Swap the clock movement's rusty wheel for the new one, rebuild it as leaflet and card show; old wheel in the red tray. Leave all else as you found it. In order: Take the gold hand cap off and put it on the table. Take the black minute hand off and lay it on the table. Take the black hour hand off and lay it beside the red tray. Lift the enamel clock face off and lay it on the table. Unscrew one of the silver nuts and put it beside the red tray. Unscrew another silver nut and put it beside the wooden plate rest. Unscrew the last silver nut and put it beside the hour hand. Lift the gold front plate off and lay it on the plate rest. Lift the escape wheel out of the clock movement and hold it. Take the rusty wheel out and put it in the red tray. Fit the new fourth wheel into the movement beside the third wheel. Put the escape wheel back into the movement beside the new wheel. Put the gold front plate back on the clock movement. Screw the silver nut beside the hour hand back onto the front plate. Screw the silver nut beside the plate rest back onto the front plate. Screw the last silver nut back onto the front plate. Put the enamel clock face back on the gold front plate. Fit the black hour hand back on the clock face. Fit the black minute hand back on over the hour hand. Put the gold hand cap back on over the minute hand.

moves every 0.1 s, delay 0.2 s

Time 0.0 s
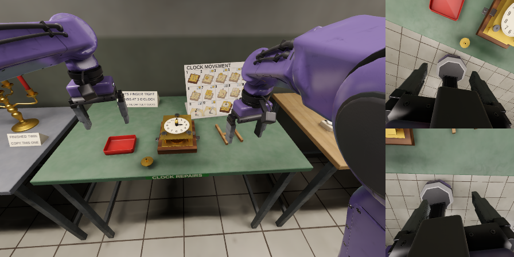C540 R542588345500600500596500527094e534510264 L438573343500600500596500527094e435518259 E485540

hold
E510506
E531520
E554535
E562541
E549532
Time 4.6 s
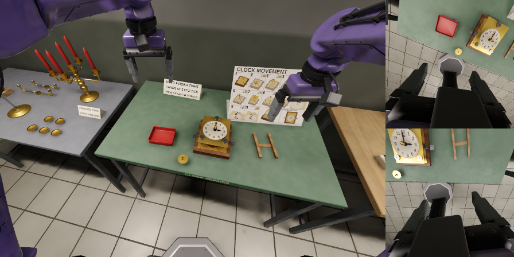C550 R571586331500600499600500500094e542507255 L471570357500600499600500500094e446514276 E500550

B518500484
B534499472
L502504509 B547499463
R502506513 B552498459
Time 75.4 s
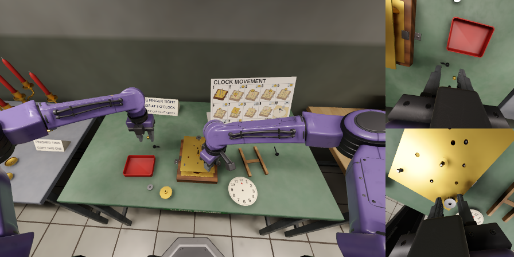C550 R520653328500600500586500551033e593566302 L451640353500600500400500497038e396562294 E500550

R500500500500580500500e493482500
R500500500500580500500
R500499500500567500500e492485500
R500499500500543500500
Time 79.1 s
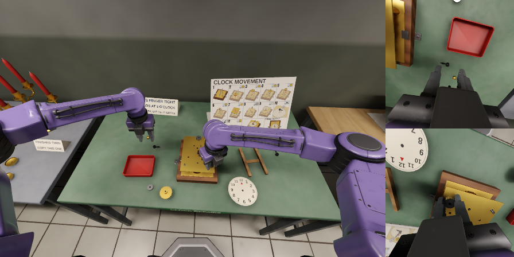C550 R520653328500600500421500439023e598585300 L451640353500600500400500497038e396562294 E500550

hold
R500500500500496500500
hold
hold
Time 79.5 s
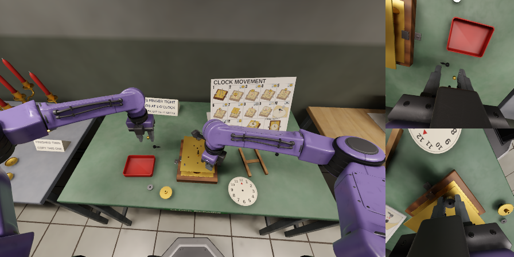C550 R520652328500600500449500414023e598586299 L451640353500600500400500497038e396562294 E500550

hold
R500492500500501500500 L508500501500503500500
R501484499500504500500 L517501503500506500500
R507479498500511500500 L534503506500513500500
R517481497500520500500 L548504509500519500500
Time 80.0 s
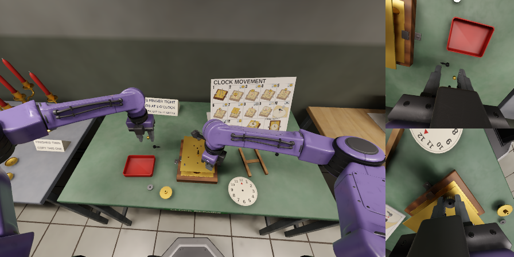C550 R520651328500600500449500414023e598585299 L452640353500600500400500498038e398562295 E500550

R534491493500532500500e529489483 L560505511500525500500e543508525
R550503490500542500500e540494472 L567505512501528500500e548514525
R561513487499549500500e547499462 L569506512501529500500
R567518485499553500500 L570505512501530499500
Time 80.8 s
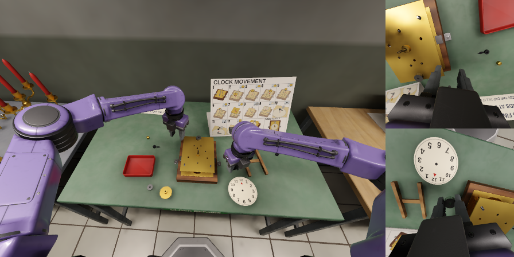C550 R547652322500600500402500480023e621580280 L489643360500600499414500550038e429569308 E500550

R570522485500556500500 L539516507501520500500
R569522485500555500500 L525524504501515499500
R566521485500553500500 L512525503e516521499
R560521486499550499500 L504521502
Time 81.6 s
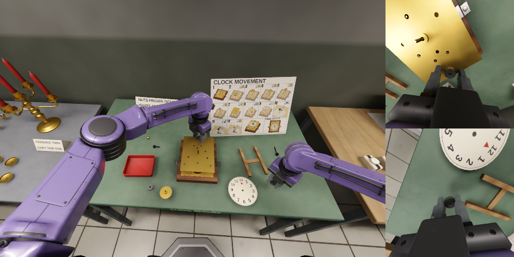C550 R588666313500600500444500583023e634579251 L508653363500600500434500575038e447579309 E500550

R502512500
hold
hold
L500500500
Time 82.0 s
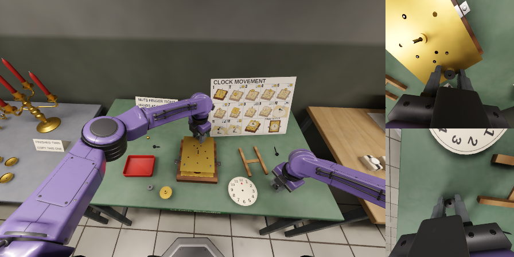C550 R591673313500600500456500590023e633579252 L508654363500600500434500575038e447579309 E500550

hold
hold
R500500499500499500511 L500500500500500500463
hold
hold
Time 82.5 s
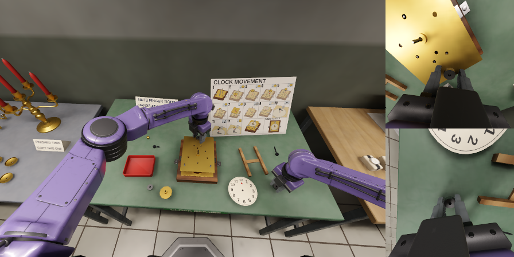C550 R591673313500600500455500590024e633579252 L508654364500600500434500575035e447579309 E500550

R500500500
R499496500 L500500500500486500500
R499490500500501500500 L500500500500463500500
R497479502500503500500 L500500500500440500500
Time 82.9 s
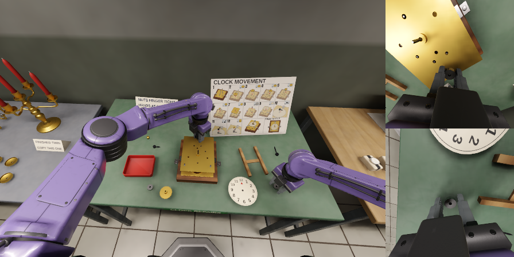C550 R591673313500600500455500589034e633579251 L508654364500600500434500575024e448579309 E500550

R494469506500506500500 L500500500500427500500e501490499
R486464514500511500500 L500500500500422500500
R475463524500515500500 L500500500500420500500
R466463532500518500500e491501535 L500500500500420500500e504487500
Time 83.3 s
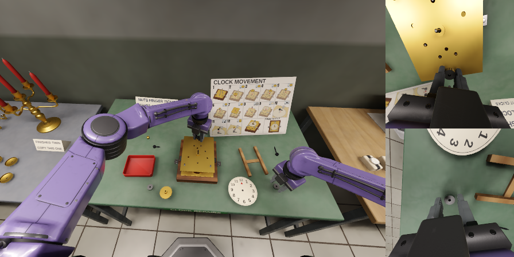C550 R590666314500600500458500591034e634578251 L508654364500600500402500522024e448576309 E500550

R461463537500520500500 L500500500500420500500
R458464538500521500500 L500500500500420500500e505489499
R458464539500521500500 L500500500500419500500
R460466537500520500500 L500500500500419501500
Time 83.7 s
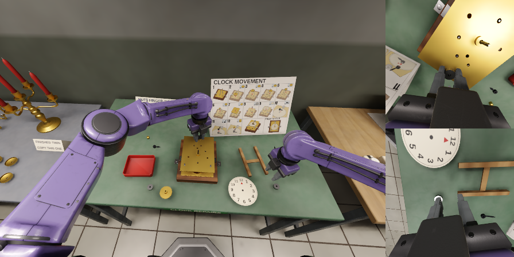C550 R580654324500600500477500597034e630578263 L508653364500600500422500438024e450572309 E500550

R464469533500518500500 L500500500500419501500e509489497
R472476526500514500500 L500500500500420500500
R480483518500509500500 L500500500500420500500
R488489511500505500500 L500500500500420500500
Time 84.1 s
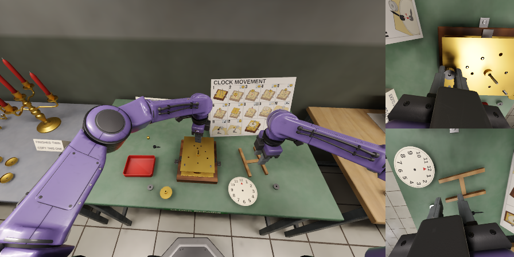C550 R567644335500600500499500600034e624575276 L508654364500600500500500400024e453568308 E500550

R494494506 L500500500500420500500e511490497
L500500500499420500500
L500500500499419500500
L500500500500419500500
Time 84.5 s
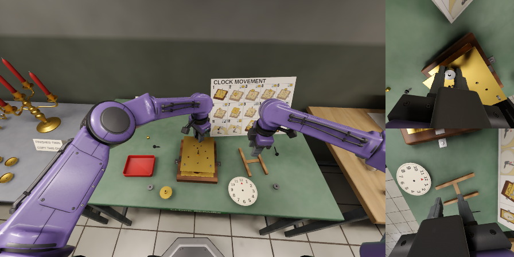C550 R563640339500600500506500600034e621574280 L508653364500600500578500437024e456564307 E500550

L500500500500419500500e513491495
L499500500500420500500
L499500500500420500500
L499500500500433500500
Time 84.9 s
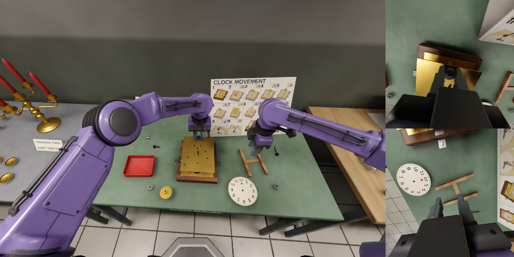C550 R563640339500600500506500600034e621574280 L508654363500600500597500522024e460561305 E500550

L499500500500457500500
hold
L499500500500493500500
hold
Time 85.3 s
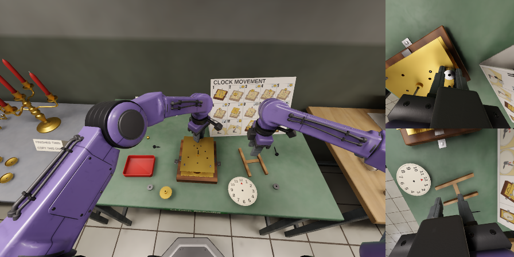C550 R563640339500600500505500600034e621574280 L508654363500600500562500579024e463559304 E500550

hold
hold
L499500500500500500510
hold
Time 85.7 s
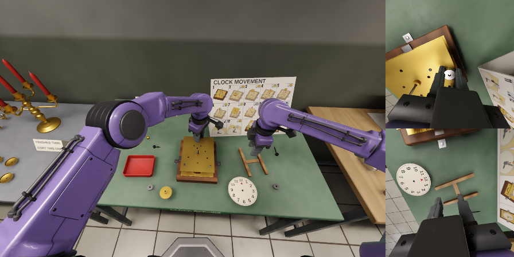C550 R563640339500600500505500600034e621574280 L508653363500600500559500581024e463559304 E500550

hold
hold
L501500500500504500500
L501500500500524500500e494504503
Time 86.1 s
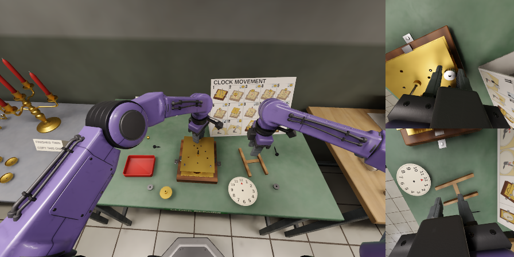C550 R563640339500600500505500600034e621574280 L508654363500600500559500581034e464559304 E500550

L500500500500548500500
L500500500500567500500
L500500500500575500500
L500500500500577500500e485511506
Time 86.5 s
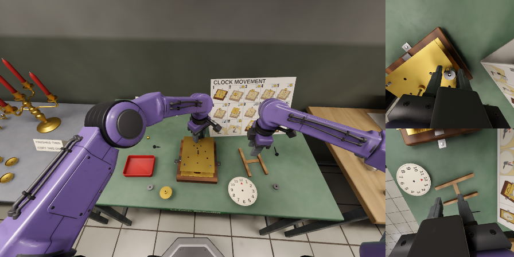C550 R563640339500600500505500600034e621574280 L508654363500600500586500551034e461561305 E500550

L500499500500578500500
L499500500500578500500
L499500500500579500500
L500500500500579500500
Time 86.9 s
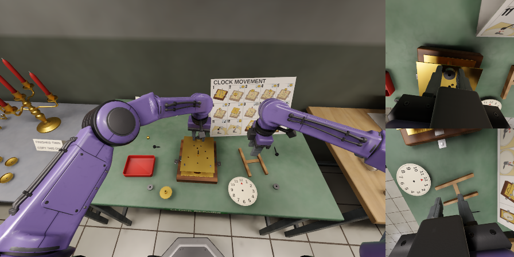C550 R563640339500600500505500600034e621574280 L508653364500600500594500467034e457564306 E500550

L500500500500579500500
L500500500500579500500e489512503
L500500500500578500500
L500500500500578500500
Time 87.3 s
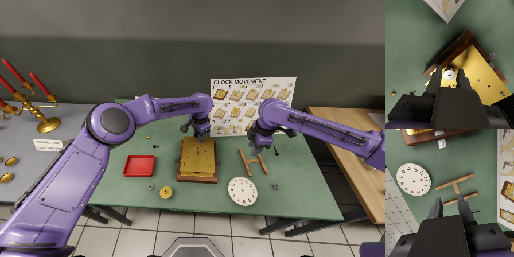C550 R563640339500600500505500600034e621574280 L508653364500600500535500406034e454567307 E500550

L500500500500578499500
L500500500500579499500e489514502
L500500500500579500500
L500500500501579500500
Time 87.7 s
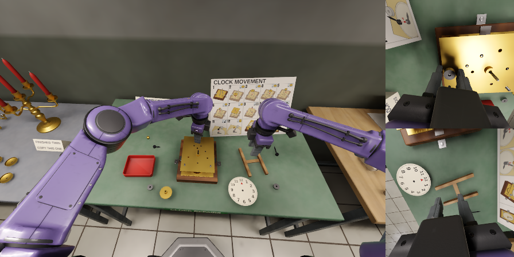C550 R563640339500600500505500600034e621574280 L508653364500600499450500413034e451571308 E500550

L500500500501578500500
L500500499500578500500e494511500
L500500500500578500500
L499500500500579500500
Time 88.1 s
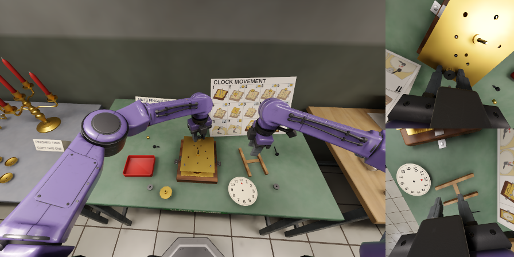C550 R563640339500600500505500600034e621574280 L508653363500600500401500483034e449574309 E500550

L500500501500575499500e495512500
L500500500500555500500
hold
L499500500500512500500
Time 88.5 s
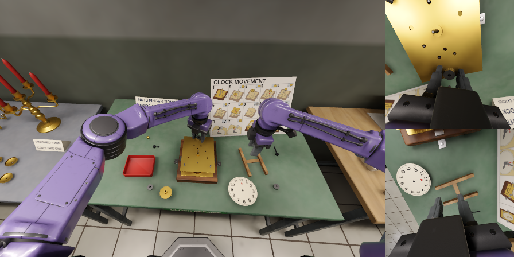C550 R563640339500600500505500600034e621574280 L508653364500600500420500560034e448578309 E500550

hold
L500500500
hold
hold
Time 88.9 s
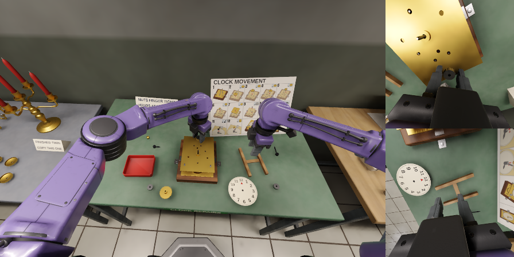C550 R563640339500600500505500600034e621574280 L508653364500600500427500568034e447578309 E500550

L500500500500500500467
hold
hold
hold
L500500500500486500500
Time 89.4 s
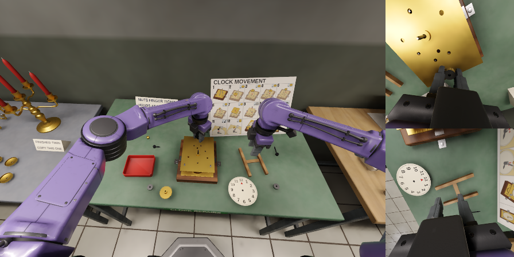C550 R563640339500600500505500600034e621574280 L508653364500600500427500568024e447579309 E500550

L500500500500462500500
L500500500500440500500e503491500
L500500500500427500500
L500500500500422500500e504489500
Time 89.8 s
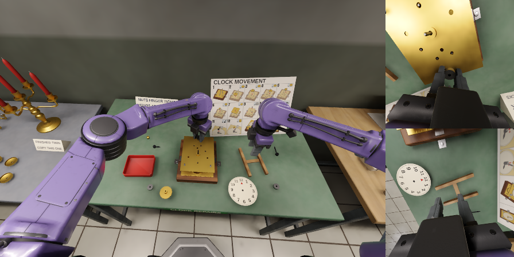C550 R563640339500600500505500600034e621574280 L508653364500600500409500542024e448577309 E500550

L500500500500421500500
L500500500500420500500e504489499
Re500505499 L500500500500420500500
L500500500500419500500
